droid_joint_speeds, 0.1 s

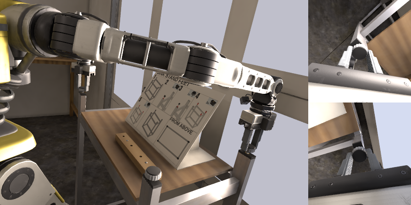R joints 79 72 -88 41 -86 82 95, 392 -664 117, 0 0 -100, 80 -60 0, 37. L joints 85 35 -96 97 -95 82 65, 454 135 116, -1 0 -100, 6 -100 0, 38. Torso joints 398. Base. Camera -331 -621 421, 87 39 -30, 45 -88 14

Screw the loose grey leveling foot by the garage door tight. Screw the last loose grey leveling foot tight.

[0.02, -0.01, -0.24, 0.00, 0.16, -0.14, 2.12, 0.75, -0.06, 0.02, -0.06, 0.01, -0.07, -0.11, -2.09, 0.75, 0.043, 0.000, 0.000, 0.00]
